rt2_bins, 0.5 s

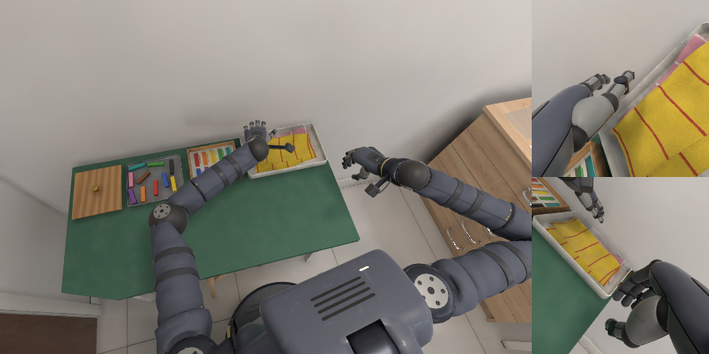R 442 -301 172, 17 4 -98, 95 25 17, 25, tips 15 27 125, 21 67 125, 4 67 125, -12 67 121, -28 69 109. L 671 -70 72, 15 -4 -99, -95 26 -15, 34, tips 67 -92 83, 26 -137 104, 4 -145 110, -17 -136 106, -39 -112 96. Base. Camera 111 105 924, 45 -16 -88, -28 -96 3

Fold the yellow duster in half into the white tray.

0 128 128 128 128 128 128 189 128 128 128 128 128 128 128 128 128 128 128 128 128 128 128 129 128 128 128 128 128 255 116 157 139 120 194 147 128 211 122 132 200 130 136 175 136 128 128 128
